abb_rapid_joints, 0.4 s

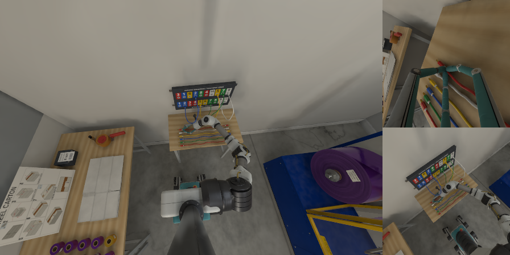R joints 37 29 -49 67 -88 59 -74, 587 14 13, 10 73 -68, -10 -67 -73, 1, tips 0 -6 200, 6 3 197, -6 1 196. Torso joints 432. Base. Camera 44 -13 1137, 44 -4 -90, -9 -100 0
MoveAbsJ [37.0,28.9,-49.1,67.2,-88.5,58.5,-74.0], vmax, fine, tool0;
g_MoveTo 0.5;
Set_thumb [0.0,-6.5,199.8];
Set_index [6.3,3.0,197.2];
Set_middle [-6.5,1.0,196.0];
Set_torso [432.1];
Set_base [0.0,0.0,0.0];

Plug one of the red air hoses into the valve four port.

MoveAbsJ [38.9,32.0,-48.8,72.3,-88.3,60.8,-69.3], vmax, fine, tool0;
g_MoveTo 9.1;
Set_thumb [0.0,-8.3,200.0];
Set_index [-10.6,-5.5,188.0];
Set_middle [10.5,-6.2,187.8];
Set_base [0.1,0.0,0.0];
